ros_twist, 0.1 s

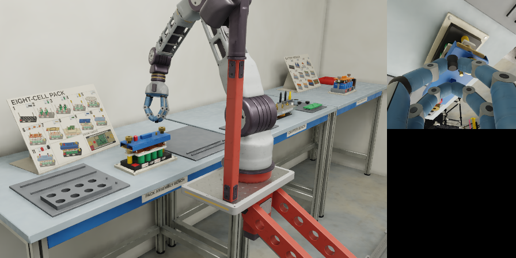R 736 -23 1025, -16 28 -95, -87 -50 0, 9, tips 19 -11 146, 18 14 146, -18 4 145, -18 -5 145. Base. Camera -374 989 1430, 64 -72 -29, -74 -67 1

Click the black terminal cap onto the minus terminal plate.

twist: {linear: {x: -0.114, y: 0.120, z: 0.063}, angular: {x: 0.04, y: 0.11, z: -0.40}}
gripper: {position: 0.000}
thumb: {thumb_x: 0.000, thumb_y: 0.000, thumb_z: 0.000}
index: {index_x: 0.000, index_y: 0.000, index_z: 0.000}
middle: {middle_x: 0.000, middle_y: 0.000, middle_z: 0.000}
ring: {ring_x: 0.000, ring_y: 0.000, ring_z: 0.000}
cmd_vel: {linear: {x: 0.000, y: 0.000}, angular: {z: 0.00}}
